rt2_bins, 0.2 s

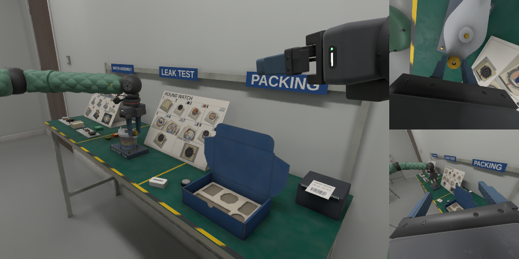R 581 -453 436, 58 81 -11, 81 -56 15, 110. L 760 288 115, 0 1 -100, 99 14 0, 35. Base. Camera 255 -556 438, 69 65 -31, 69 -73 1

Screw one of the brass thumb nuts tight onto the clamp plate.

0 128 128 128 128 128 128 0 128 128 128 128 128 163 174 128 128 128
